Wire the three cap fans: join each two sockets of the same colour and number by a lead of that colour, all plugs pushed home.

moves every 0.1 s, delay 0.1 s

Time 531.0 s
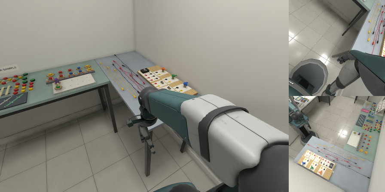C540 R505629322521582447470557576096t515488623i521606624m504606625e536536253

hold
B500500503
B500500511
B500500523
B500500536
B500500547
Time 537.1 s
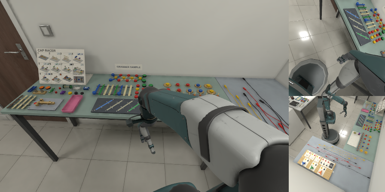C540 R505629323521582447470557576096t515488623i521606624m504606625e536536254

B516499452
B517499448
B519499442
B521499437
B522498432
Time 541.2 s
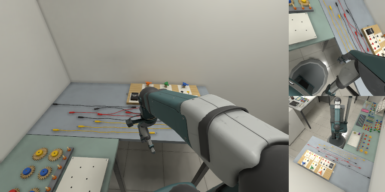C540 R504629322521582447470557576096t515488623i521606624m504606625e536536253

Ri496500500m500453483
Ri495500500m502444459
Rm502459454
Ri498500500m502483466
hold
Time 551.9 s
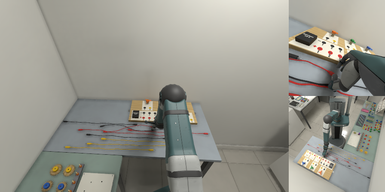C540 R518713413473596509532500595009t517528605i519561605m506543573e527583346

R499509500t501500501i500501502m500500501
R500508500t501511496i502490495m500500498
R500508500t500503499i500497499m500500499
R500508500t500499501i499504502m500500501
R500507500
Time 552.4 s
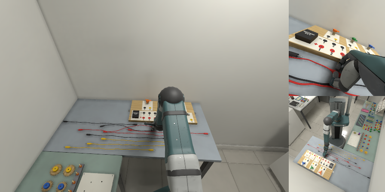C540 R517718413473596510532500595003t518533604i519558605m506544573e527587347

R500506501i499505502m500500501
R500506501
R500506501i499503501
Ri499504501
hold
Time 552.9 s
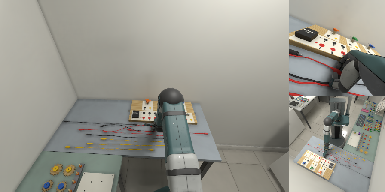C540 R517719414473596511532498595008t518530605i518562607m506543574e527588349

Rt499499502i499505501
Rt499504502i500497501
Rt499504501i500496500
hold
Rt499504500i501495500
Ri501495500
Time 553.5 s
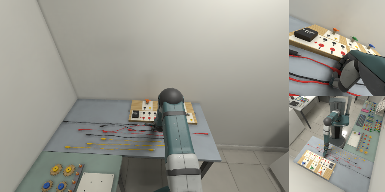C540 R517719414473596510532499595004t519533606i518559607m506543574e527588348

Rt499501501i500498501
R499506499499500500500t499500500i500499500m500500499
Rt499501500m500500498
Ri500499500m500500497
hold
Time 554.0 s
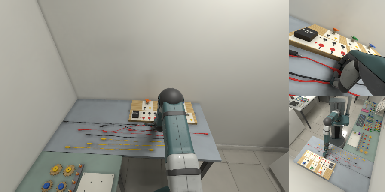C540 R517719414473596510532499595001t518534606i519557607m506543572e527588348

hold
R499505499499496497500
R499505499498492493500
R499505500497485488500
R498504500497480484500
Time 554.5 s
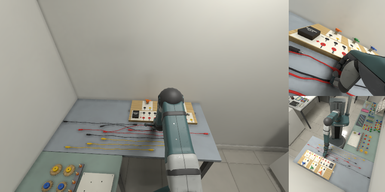C540 R518719414480598506521498598001t519534605i519557607m506543571e527588348

R498504501497476482500
R498504501498473480500
R497504501500472479500
R497504501502472479500
R498504500505472479500
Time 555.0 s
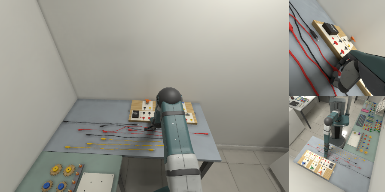C540 R518719414513599506475498597001t518534606i519556607m506543571e525587348

R498504499507473479500
R499504498508476480500
R500505498508479482500
R500505499507484486500
R500505499505489490500
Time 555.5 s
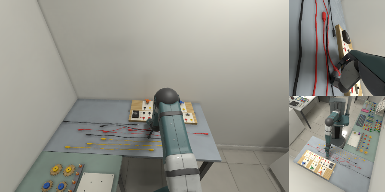C540 R519718415537588530439499580001t518534606i519557607m506543571e522588348

hold
R501505499
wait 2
Rt501503499i501496499m500500499
Rt501507497i501493497m500500497
Rt501510495i502490495
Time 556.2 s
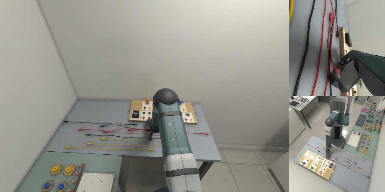C540 R518718415539586533436499577001t518534606i519557607m506543570e522588348

R501503498m500500497
R502493498m500500497
R504481498500501500500m500500497
R515470497501506504500t501508497i501491496m500500497
R529468493501514508500t501505499i501494498m500500497
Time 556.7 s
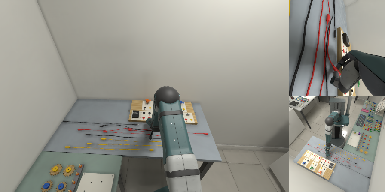C540 R521711414538587532439498579000t518535605i519556607m506544565e524582345

R545471490501521513500t500504499i500496498m500501498
R555474488502527516500
R560476486504529518500t501506497i501494497m500501499
R560477485505530518500i501493496
R551479487506529519500t501508496
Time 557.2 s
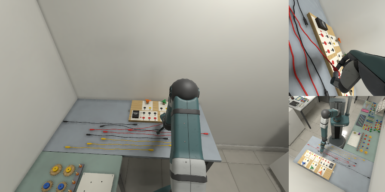C540 R546698407524595522483482597001t518534606i519556608m506545563e538570337

R537482490507527521500t501509496i502492495
R515487494508524523500t501510495i502491494
R497492497509521525500t501509496i502491495
R487494499509520526500t501505498i501494497
R484495500510519528500t501504498i501495497
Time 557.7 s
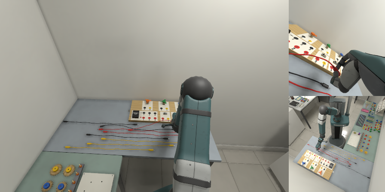C540 R551692405493595531535473590001t518535606i519556608m506545563e543566334

R483496500510519528500t501505498i500494497
R482497500510518529500t501507497i500493496
R481496500509517529500t501508496i501492495
R483497501509516529500t501509496i502491495
R493500512508515526500t501508496i502492495
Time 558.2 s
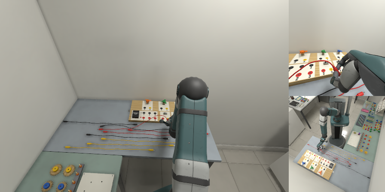C540 R541689406462575553571488569001t518535606i519556608m506545563e540569336

R507503525507514522500t501507497i501493496
R523506538504511513500t500504498i500496497
R534509544501508505500
R539510546500506501500t501505498i501494497
R538512544500505500500t501506497
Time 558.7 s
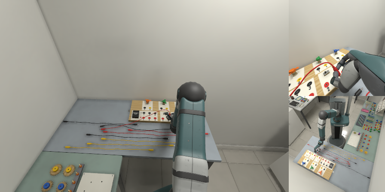C540 R552692425458563565584500554001t518535606i519556607m506545563e545579342

R530518533500504500500t501507497i501492496
R520525520t501509496i502491495
R510527508500501499500i502490494
R505525502t501510495
R503515499t501508496i502492495
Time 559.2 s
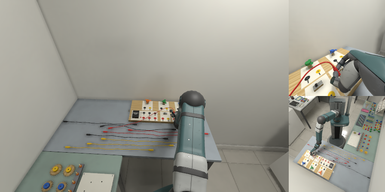C540 R560703435460563567586500551001t518535606i519556608m506545563e549593347

Rt501505498i501495497
Rt501504499
hold
R500500500
hold
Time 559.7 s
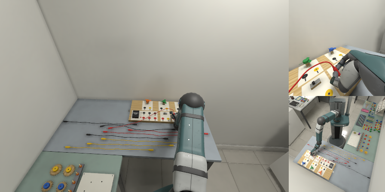C540 R561705435460563567586500551001t518534606i519556608m506545563e549594348

R500501500
R500504500497499499500
R500507501495498498500
R500507501
R500506500
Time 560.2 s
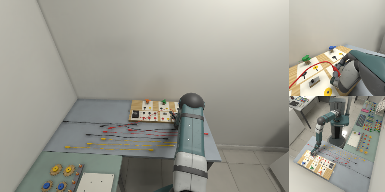C540 R561707435460566563585501552001t518534607i519556608m506545563e549595348

R501506499
R501505499
R501505498
R501503499
R501502498t500506497
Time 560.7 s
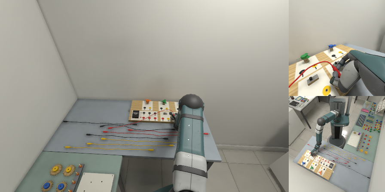C540 R561709435461567563585501552001t519534607i519556607m506545563e550597349

R501502497500500499500i501494497
R502501496501500498500t499508496i501493496
R503501495501499498500t499509496i501492496
R503502494501499497500t499510495i502491495
R502502494500498496500i502490495
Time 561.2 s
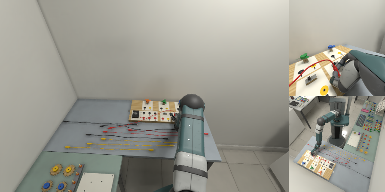C540 R562709433462567564585497553001t520534606i519556607m506545563e550596348

R502503495496496494500
R501503497493495493500
R500504498494496495500
R500504500
R499504500
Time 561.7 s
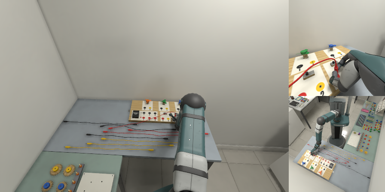C540 R563709432465574557581494558001t521534606i519556607m506545563e551595348

hold
R500504499
hold
R500502499
R500498499
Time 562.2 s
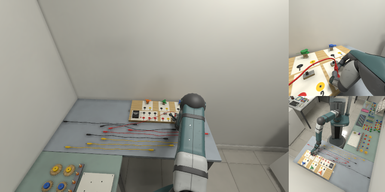C540 R563709432465574557581494558001t521534606i519556607m506545563e551595348

R500494500
R499491500499498498500
R499491501497496495500
R497494502495492490500t498509495i501492495
R496497504493489487500t499505497i501495497
